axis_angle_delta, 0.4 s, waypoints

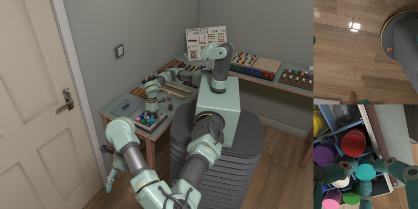R 383 -179 48, 1 -1 -100, -32 95 -2, 25, tips 0 -21 146, 18 10 146, -18 10 146. L 306 403 265, 0 0 -100, 35 -94 0, 142, tips 0 82 147, 71 -41 147, -71 -41 147. Base. Camera 70 852 966, 21 -77 -60, -97 -25 -2

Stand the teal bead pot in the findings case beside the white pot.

right position: 0.0 0.0 0.7; gripper: 3.0; thumb: 0.0 -0.3 0.0; index: 0.3 0.2 0.0; middle: -0.3 0.2 0.0
left position: 0.0 0.0 0.0
base: 0.0 0.0 0.0
